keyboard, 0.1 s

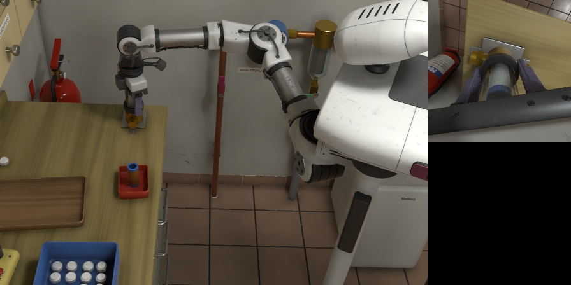R -187 1084 1323, 0 100 1, 46 1 -89, 58. Base. Camera 1142, 3 68 73, 100 -4 0

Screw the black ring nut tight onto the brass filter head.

> x10
